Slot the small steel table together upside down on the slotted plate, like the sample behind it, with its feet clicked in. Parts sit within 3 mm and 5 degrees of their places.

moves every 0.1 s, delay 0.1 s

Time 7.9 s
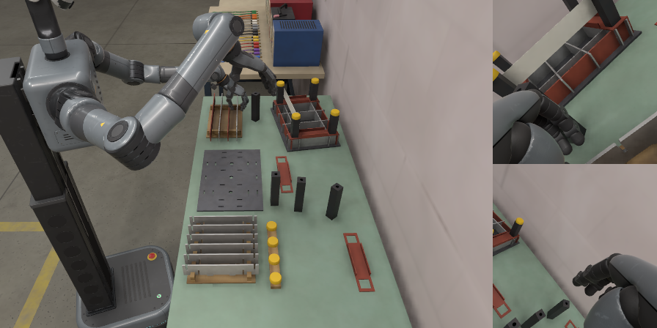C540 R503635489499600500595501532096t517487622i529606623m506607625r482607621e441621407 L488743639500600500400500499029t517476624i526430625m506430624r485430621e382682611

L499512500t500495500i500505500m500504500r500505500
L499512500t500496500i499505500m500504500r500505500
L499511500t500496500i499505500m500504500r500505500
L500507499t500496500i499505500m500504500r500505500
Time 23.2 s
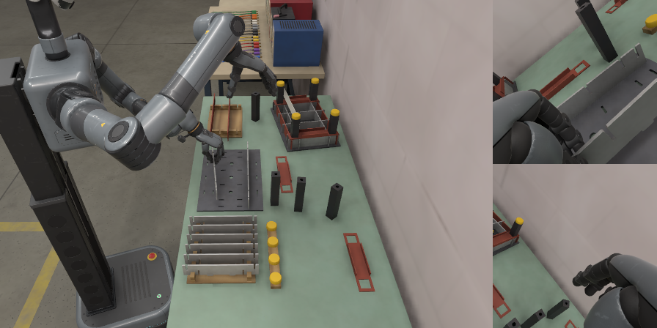C540 R504635488499600500595501532096t517487622i529606623m506607625r482607621e441621407 L467742537500600497400500501000t517460623i524445624m506446624r487448621e371698595

L499508498
hold
L499498500
hold
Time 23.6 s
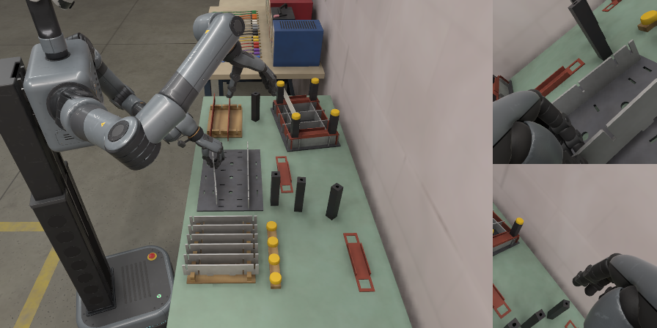C540 R503635489499600500595501532096t517487622i529606623m506607625r482607621e441621407 L466745536500600497400500501000t517460623i524445624m506446624r487448621e371699593

L499499500
L499501500500503498500
L498504500501506496500
L498505501501508495500
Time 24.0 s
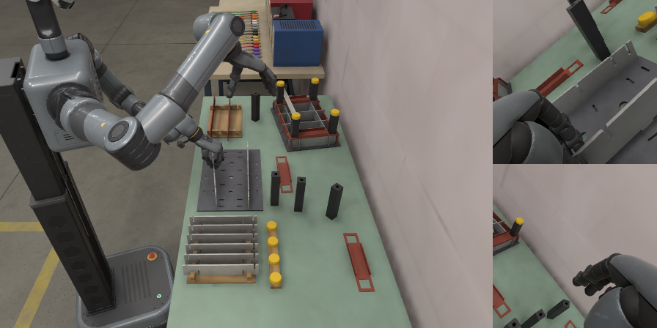C540 R503635489499600500595501532096t517487622i529606623m506607625r482607621e441621407 L466746535502600497400502504000t517460623i524445624m506446624r487448621e370699594

L498505501501508495500
L498504500500505497500
L498503500500501498500
L498502500500500496500
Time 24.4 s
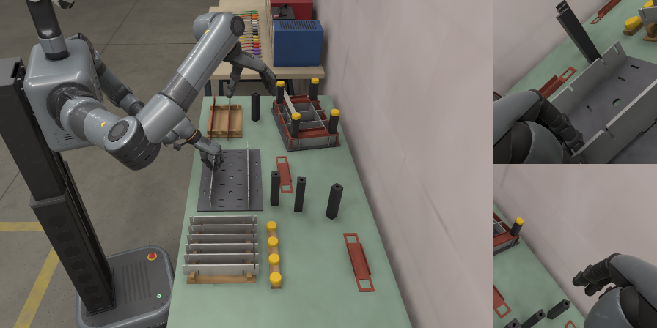C540 R503635489499600500595501532096t517487622i529606623m506607625r482607621e441621407 L466748536507600498401507513000t517460623i524445624m506446624r487448621e368699596

L497502499500500495500
L495502500500500496500
L495500500
L496500500
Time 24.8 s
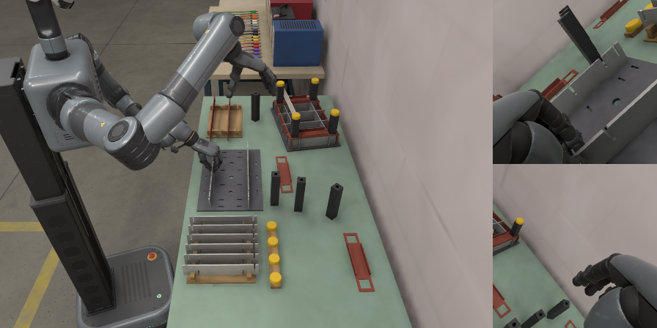C540 R503635489499600500595501532096t517487622i529606623m506607625r482607621e441621407 L465750536513599498402513512000t517460623i524445624m506446624r487448621e364700596

L498499500500500501500
L502499500500500506500
L508498500500500511500
L510498500500500511500
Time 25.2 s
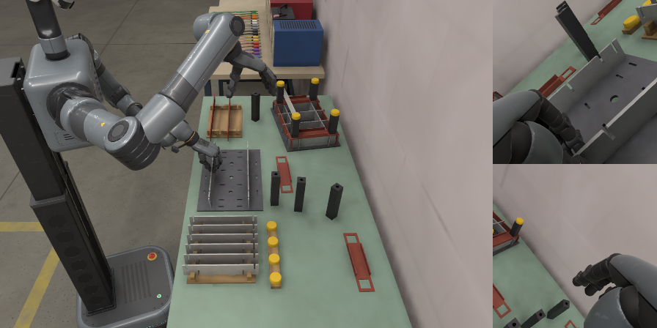C540 R503635489499600500595501532096t517487622i529606623m506607625r482607621e441621407 L465750536507600498401508512000t517460623i524445624m506446624r487448621e365700596

L509499500500500508500e520494501
L502499500500500502500
L495499500500500496500
hold
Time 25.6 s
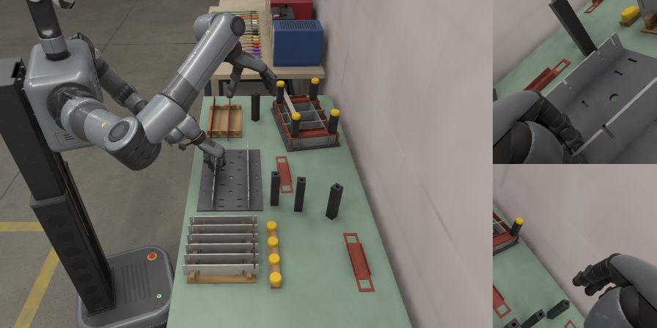C540 R504635489499600500595501532096t517487622i529606623m506607625r482607621e441621407 L467751536499600498401499512000t517460623i524445624m506446624r487448621e373698596

Lt502476490r500503498
hold
hold
L499500500t502482493i499511496m500505498r500502499
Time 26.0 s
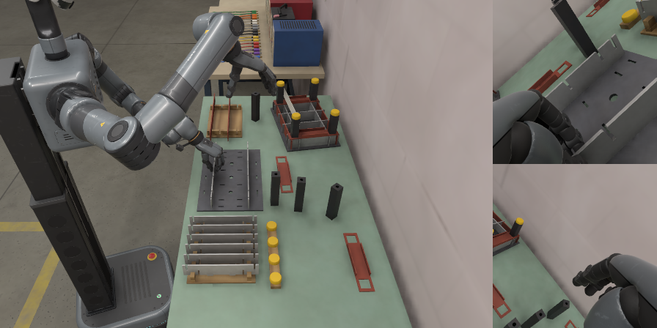C540 R503635489499600500595501532096t517487622i529606623m506607625r482607621e441621407 L466751536502600498401502512000t517460623i524445624m506446624r487448620e370698596

Lt501494498i500504499m500502499r500501500
Lt500501500i500499500m500499500r500499500
Lt500501500m500499500r500499500
Lt500501500i500498500m500498500r500498500
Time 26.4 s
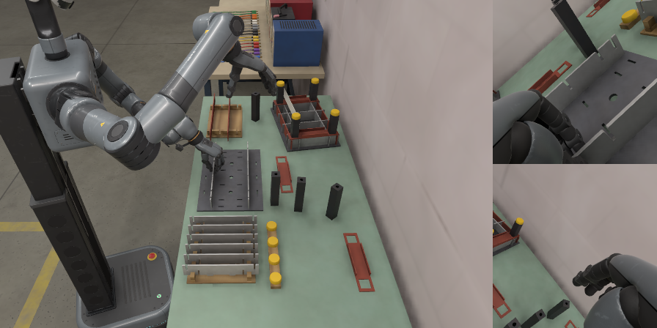C540 R503635489499600500595501532096t517487622i529606623m506607625r482607621e441621407 L466750536502600498401502512001t517462624i524443625m506445625r487448621e370698596

L500499500t500502500i500498500m500498500r500497500
L500496500t500506500i501495500m500494500r499493500
L500491500t500511500i501490500m500489500r499488500
L499482502t500512500i501489500m500488500
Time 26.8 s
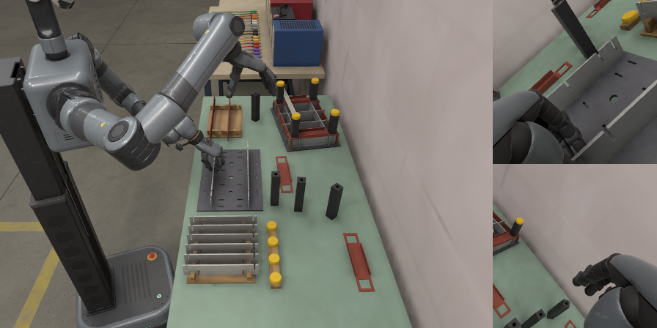C540 R503635489499600500595501532096t517487622i529606623m506607625r482607621e441621407 L466749535502600498401502512010t517466624i525439625m506441625r486442620e370698596

L499475507i501493500r499490500
L498478524500499500500
L497486540500498500500
L496493551e483483529
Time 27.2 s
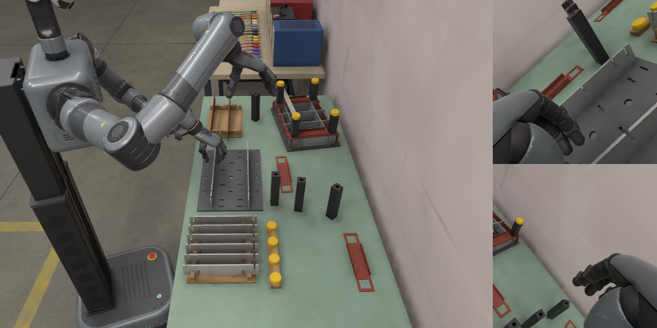C540 R503635488499600500595501532096t517487622i529606623m506607625r482607621e441621407 L465741542502600498401502511029t517476624i526430625m506430625r485430621e369696600

L495496555500498501500e482480530
L495497556500498501500
L496497555500498500500
L496497554501498500500
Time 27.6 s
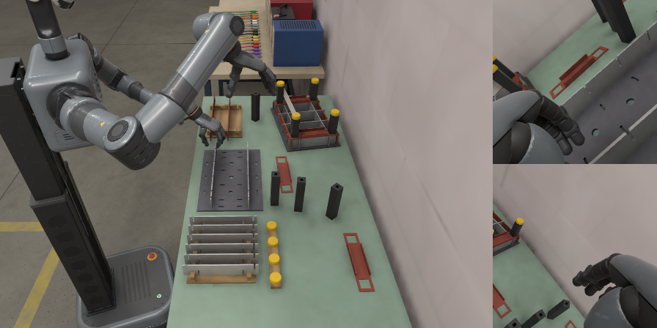C540 R503635489499600500595501532096t517487622i529606623m506607625r482607621e441621407 L464739566502600498400502509029t517476624i526430625m506430625r485430621e361688612

L495498554501498501500
L496498555500498501500
L496498555500498500500
L496499555500497500500
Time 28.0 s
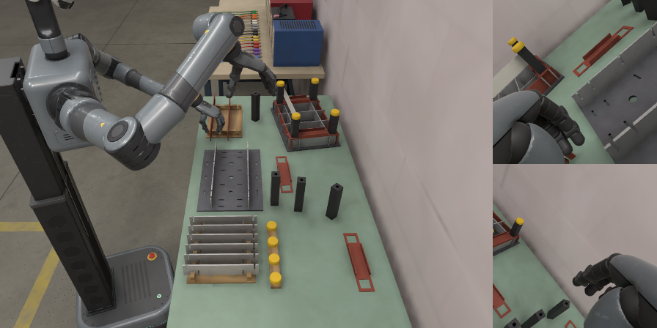C540 R503635489499600500595501532096t517487622i529606623m506607625r482607621e441621407 L462738589501600498400501506029t517476624i526430625m506430625r485430621e354679621

L495500554e492475515
L495500555501498501500
L496499555501498500500
L496500555500498500500
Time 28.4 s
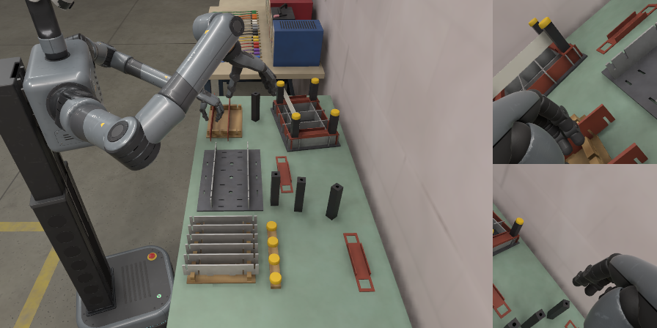C540 R503635489499600500595501532096t517487622i529606623m506607625r482607621e441621407 L460739613500600499400500503029t517476624i526430625m506430625r485430621e350669627

L496501553500498500500
L496502546501498501500
L496505538501498501500
L498509525
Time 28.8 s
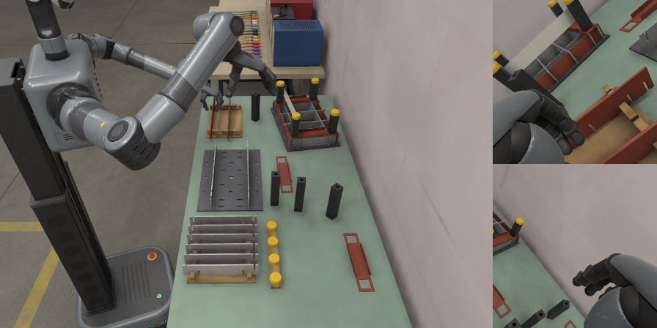C540 R503635489499600500595501532096t517487622i529606623m506607625r482607621e441621407 L458740634499600499400499500029t517476624i526430625m506430625r485430621e350661630

L499512513
L500509504
hold
hold
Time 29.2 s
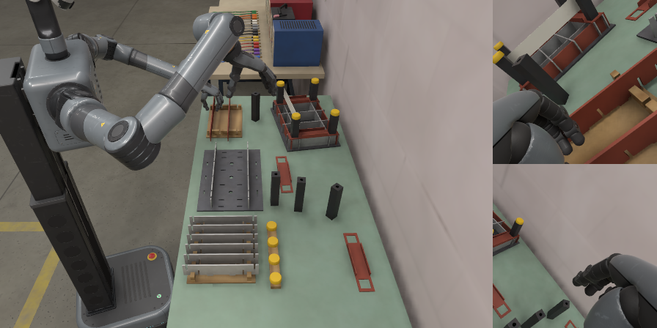C540 R503635489499600500595501532096t517487622i529606623m506607625r482607621e441621407 L458743639499600499400499500029t517476624i526430625m506430625r485430621e351662630

L499500500
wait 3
L500500501
hold
hold
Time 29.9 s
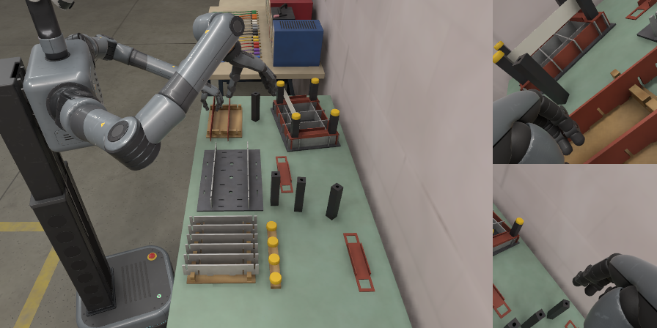C540 R503635489499600500595501532096t517487622i529606623m506607625r482607621e441621407 L458744639499600499400499500029t517476624i526430625m506430625r485430621e351662630

L500500499
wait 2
R498501503502500501500 L500500500
R496503508505500503500
R493504513508500505500
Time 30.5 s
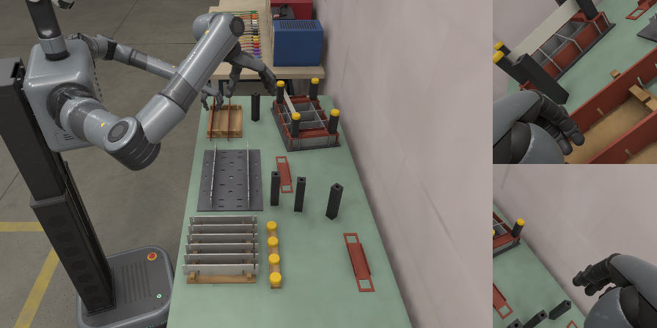C540 R503635490498600502595501532096t517487622i529606623m506607625r482607621e441621407 L458744639499600499400499500029t517476624i526430625m506430625r485430621e351662630

R490505518511500507500
R486506523515501510500
R482505527518502513500
R479504530521503516500
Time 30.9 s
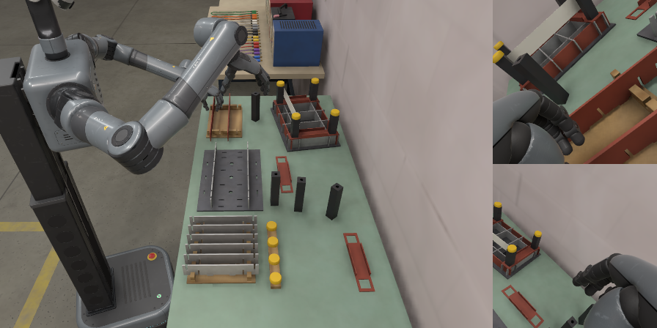C540 R497638499486597521595507532096t517487622i529606623m506607625r482607621e442624408 L458744639499600499400499500029t517476624i526430625m506430625r485430621e351662630

R477500532524504520500
R475496532526505524500
R475490531529506528500e499519500
R477483528530508533500e498522498
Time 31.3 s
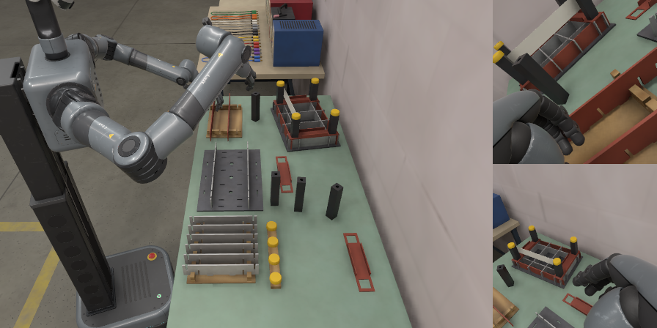C540 R486636514461575554592525531096t517487622i529606623m506607625r482607621e443631408 L458744639499600499400499500029t517476624i526430625m506430625r485430621e351662630

R480477524531510539500e498524499
R486471517532511544500e495527497
R495466509533512549500e493529497
R507464499533512555500e491531497
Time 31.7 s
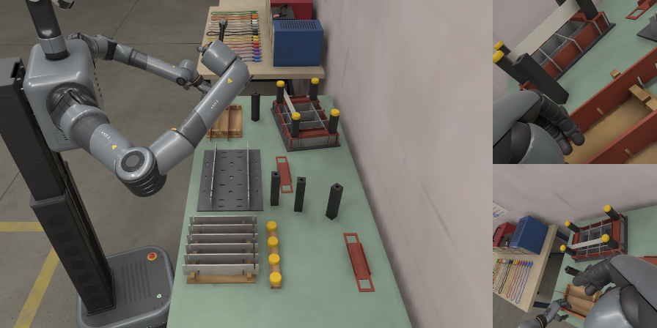C540 R478623524445512583571559538096t517487622i529606623m506607625r482607621e442641407 L458744639499600499400499500029t517476624i526430625m506430625r485430621e351662630

R520466488532512559500e488534497
R530471477532510563500e484536496
R535476469534507567500e482535497
R536483463535502569500e479537498
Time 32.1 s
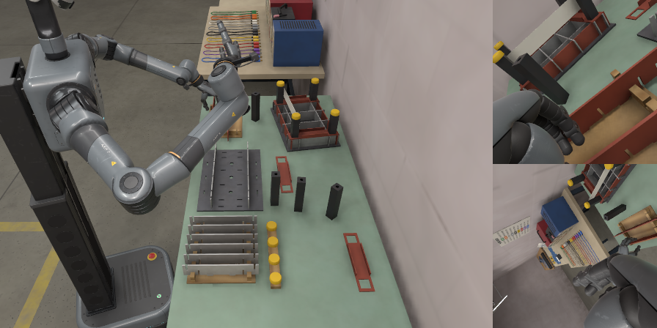C540 R489606518485437576514575565096t517487622i529606623m506607625r482607621e438654406 L458744639499600499400499500029t517476624i526430625m506430625r485430621e351662630

R535494458536498570500e476539500
R536508453538494571500e472539501
R536524451539491571500e468538501
R533539451539489571500e464536502
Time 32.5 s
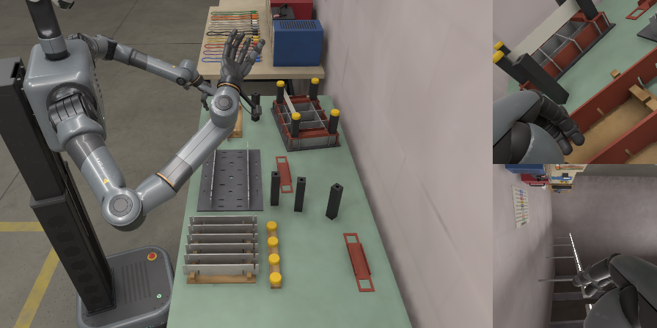C540 R507606498561431539457512589096t517487622i529606623m506607625r482607621e427669405 L458744639499600499400499500029t517476624i526430625m506430625r485430621e351662630

R526552454541487570500e460534503
R515560460542485568500
R503565467543484566500
R492566473543484563500
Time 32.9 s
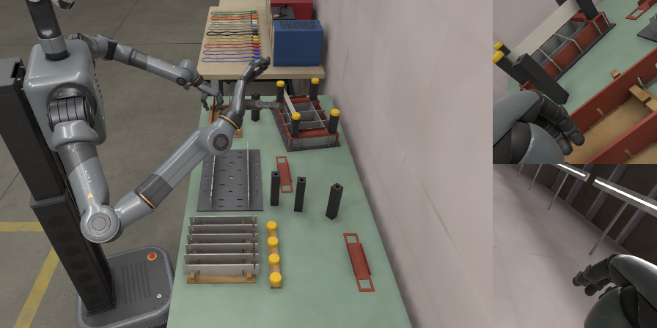C540 R518631479594497534476423559096t517487622i529606623m506607625r482607621e411682405 L458744639499600499400499500029t517476624i526430625m506430625r485430621e351662630

R488566485533488558500e460517506
R492565500510492546500e480508504
R496560512488492531500e500500501
R496556515477490522500e511496498
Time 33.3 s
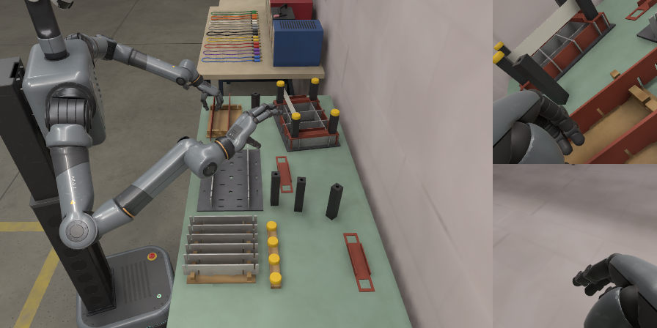C540 R513660476569548554537412531096t517487622i529606623m506607625r482607621e396689407 L458743639499600499400499500029t517476624i526430625m506430625r485430621e352662630

R492552512474488518500e514494497
R485547508475486515500e514494497
R479541504476484514500e513493497
R476536501478483513500e513493497
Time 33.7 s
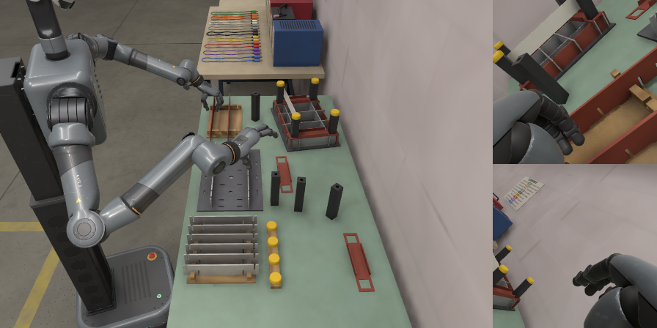C540 R508683480543580541547441566096t517487622i529606623m506607625r482607621e401687406 L458744639499600499400499500029t517476624i526430625m506430625r485430621e351662630

R475530498480483512500e512493497
R475526496482483511500e512493498
R475521494484482510500e511494498
R476517492485483509500e510494498
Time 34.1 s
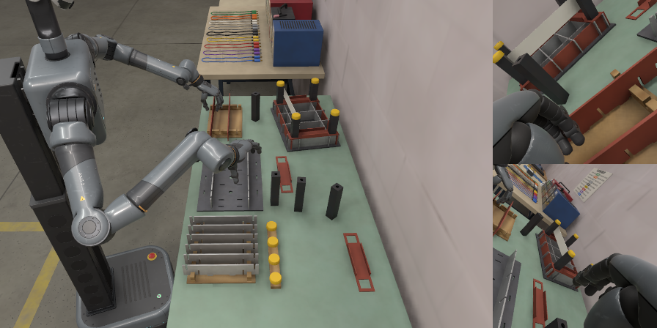C540 R498696479523594526536467587096t517487622i529606623m506607625r482607621e405685405 L458744639499600499400499500029t517476624i526430625m506430625r485430621e351662630

R477513491487484508500e509495499
R480510491489485507500e508495499
R482508491491487507500e507496499
R485505491493489506500e506496499
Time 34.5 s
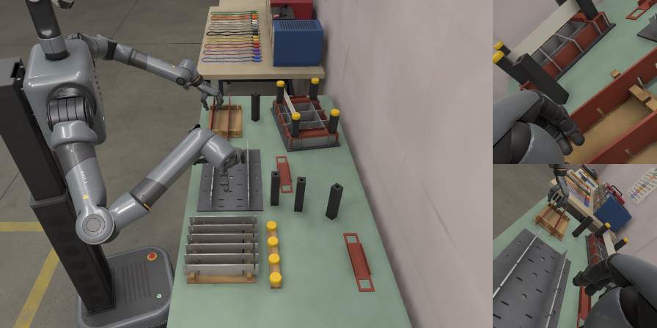C540 R486702475506599509513490599096t517487622i529606623m506607625r482607621e409682404 L458744639499600499400499500029t517476624i526430625m506430625r485430621e351662630

R488503492494491504500e505497500
R491502494496493503500
R493502496497495503500
R496501498498497502500
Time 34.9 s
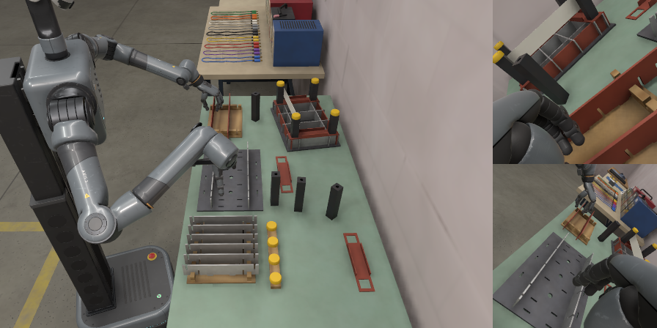C540 R481704471500600502501498600096t517487622i529606623m506607625r482607621e410681404 L458744639499600499400499500029t517476624i526430625m506430625r485430621e351662630

R499500499
hold
L500500500
hold
R500501500t500502501i500498501m500498500r500498500
R500511500t500507502i499493501m500492500r501492500
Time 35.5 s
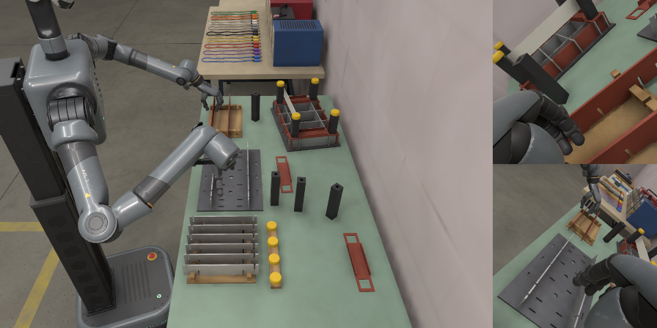C540 R480704471498600500499500600096t517487622i529606623m506607625r482607621e411680404 L458744639499600499400499500029t517476624i526430625m506430625r485430621e351662630

R499524500t500511501i499489501m500488500r501488500
R498537499t500511501i499488500m500488500r501488500
R499545499t500512500i499488500m500488500r501488500
R499550499t500511500i499488500m500488500r501488500
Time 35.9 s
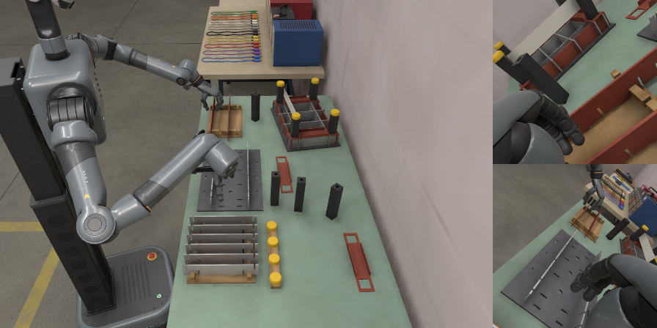C540 R480713471498600500499500600080t517498624i528594625m506595625r483595621e408683404 L458744639499600499400499500029t517476624i526430625m506430625r485430621e351662630

R499549499t500512500i499488500m500488500r501488500
R498544500t500512500i499488500m500488500r501488500
R498536500t500511500i499488500m500488500r501488500
R499527500t500509500i500495500m500493500r500495500
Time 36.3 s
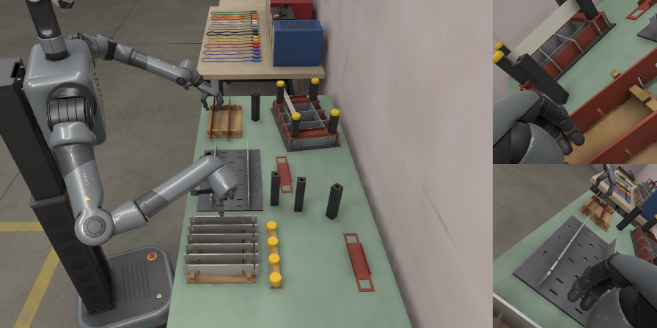C540 R480734471498600500499500600050t517512624i526579625m506580625r485579621e405687407 L458744639499600499400499500029t517476624i526430625m506430625r485430621e351662630

R500521499t500508500i500495500m500495500r500495500
R500512500500501499500t500503500m500497500
Rt500499500i500499500m500499500
Rt500505498i500496499m500497499
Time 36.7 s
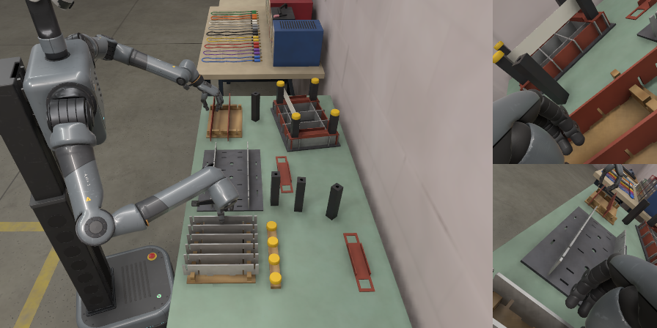C540 R479744471499600500499500600032t517522624i526571625m506572625r485571621e404689408 L458744639499600499400499500029t517476624i526430625m506430625r485430621e351662630

Rt500502500i500499500m500499500
R500500500t500505500i500497500m500499500r500495500
R501504501t500501500i500497500m500497500
R501508502t500504500i500495500m500495500r500494500
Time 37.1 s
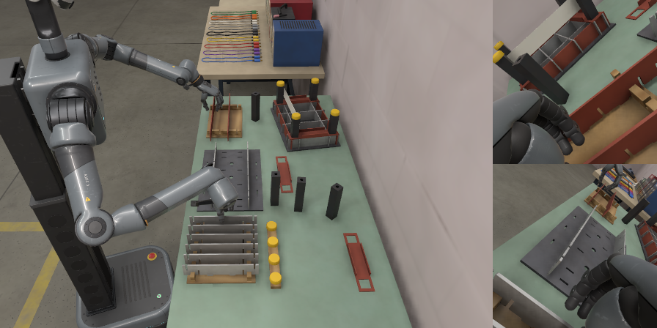C540 R479743471499600500500500600028t517525623i525568625m506570624r485570621e403689408 L458744639499600499400499500029t517476624i526430625m506430625r485430621e351662630

R501510502t500504500i500496500r500494500
R501510500i500496500m500496500r500494500
R500508500t500503500i500495500m500495500r501494500
R500505500t500503500i500495500m500495500r501494500
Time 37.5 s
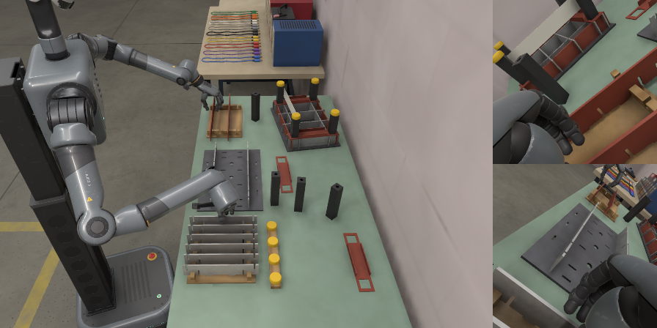C540 R480747472499600500500500600019t517529623i525564625m506565624r486563621e404690410 L458744639499600499400499500029t517476624i526430625m506430625r485430621e351662630

Rt500504500i500495500m500495500r501494500
Rt500504500i500495500m500495500r501494500
Rt499504500i500495500m500495500
Rt499504500i500495500m500495500r500499499
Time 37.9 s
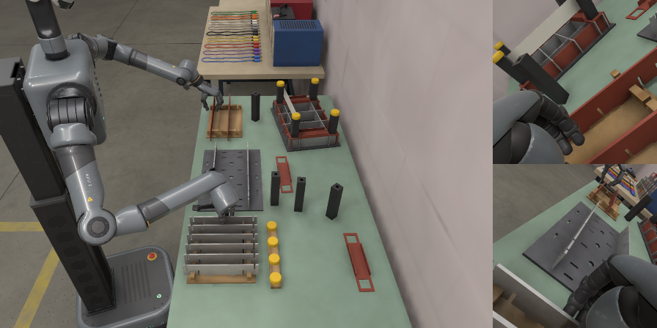C540 R480749472499600500499500600008t517533623i524557625m506558625r487555622e404690410 L458744639499600499400499500029t517476624i526430625m506430625r485430621e351662630

Rt500504500i500496500m500495500
Ri500499500m500496500
Rt501509497i500494497m500498498r500498499
Rt502518493i499489495m500496497
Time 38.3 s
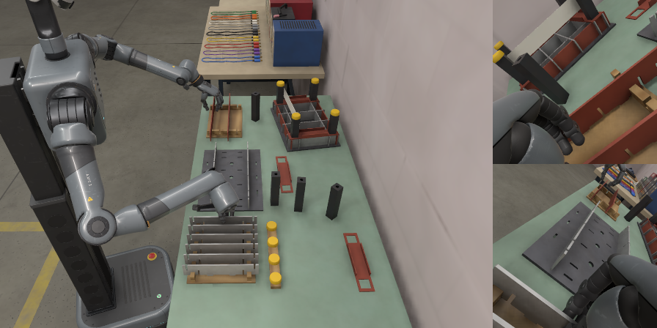C540 R480749472499600500499500600001t517536624i524554625m506554625r487554621e404690410 L458744639499600499400499500029t517476624i526430625m506430625r485430621e351662630

Rt503524489i499485493m500493496r500497499
hold
Rt503523490i499484493m500492496r500496499
hold
R500496500e498502502
R500489499
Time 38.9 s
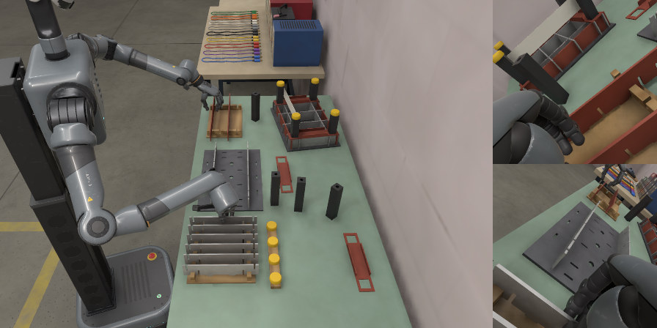C540 R480749472499600500499500600000t516538623i524553625m506554624r487553621e404690410 L458744639499600499400499500029t517476624i526430625m506430625r485430621e351662630

R500480499
R500472500
R500466505
R502464515
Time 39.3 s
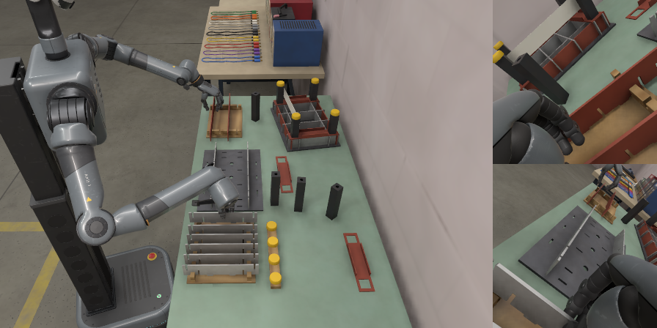C540 R480742471499600500500500600000t516538623i524553625m506553624r487553621e404689409 L458744639499600499400499500029t517476624i526430625m506430625r485430621e351662630

R505470528
R508483542
R509494547
R508501542
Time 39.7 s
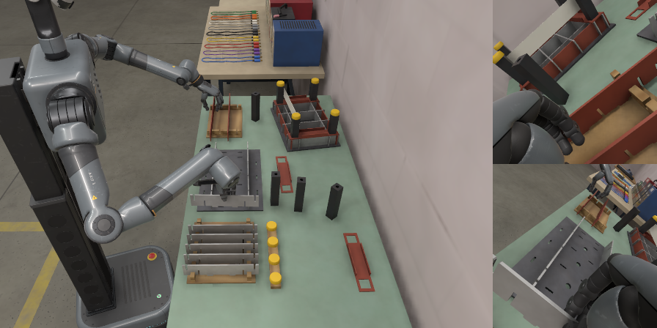C540 R482730482499600500500500600000t516538623i524553625m506553624r487553621e410689412 L458743639499600499400499500029t517476624i526430625m506430625r485430621e352662630

R505506531
R503510517
R501511506
hold
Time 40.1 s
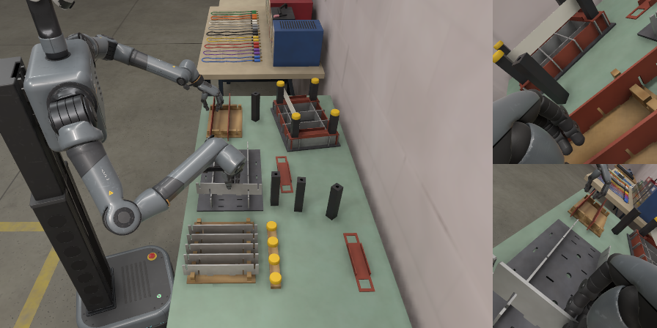C540 R484733496499600500499500600000t516538623i524553625m506553624r487553621e417691419 L458744639499600499400499500029t517476624i526430625m506430625r485430621e351662630

R499501500
hold
hold
hold
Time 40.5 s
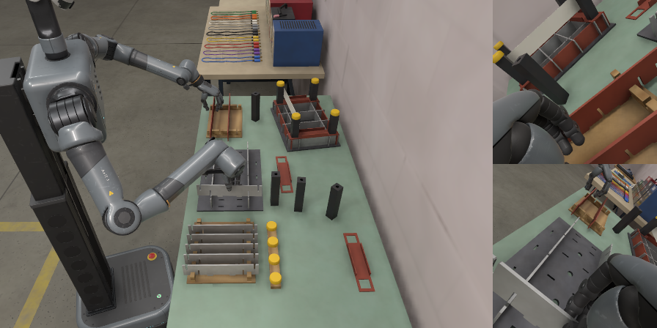C540 R484735497499600500499500600000t516538623i524553625m506553624r487553621e417692420 L458744639499600499400499500029t517476624i526430625m506430625r485430621e351662630

hold
R499498499
hold
hold
hold
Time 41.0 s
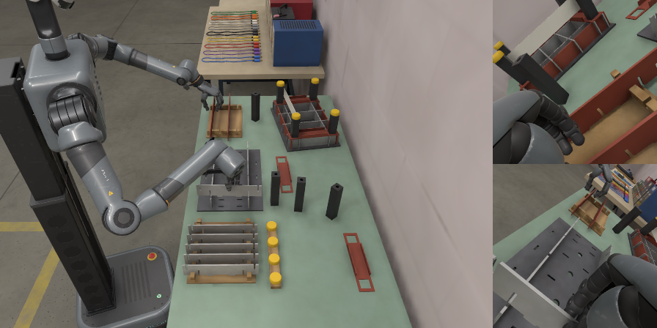C540 R484735496499600500499500600000t516538623i524553625m506553624r487553621e416692419 L458744639499600499400499500029t517476624i526430625m506430625r485430621e352662630

R500502502503498500500
R501504503505496501500
R501505501
R500503500501498500500
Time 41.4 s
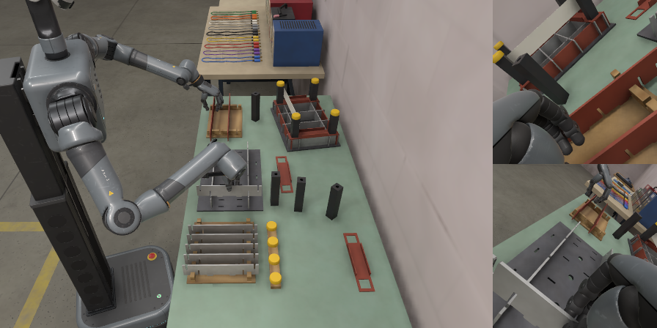C540 R484736497498600504496495600000t516538623i524553625m506553624r487553621e417692420 L458744639499600499400499500029t517476624i526430625m506430625r485430621e351662630

R499505500
R499507500500500500500
R499509500
R500511500
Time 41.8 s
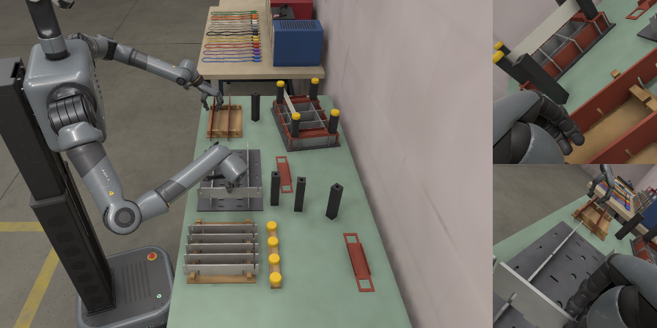C540 R484739497498600505495495600000t516538623i524553625m506553624r487553621e417693421 L458744639499600499400499500029t517476624i526430625m506430625r485430621e351662630

R500511500
R500510500
R499507500
R499503501
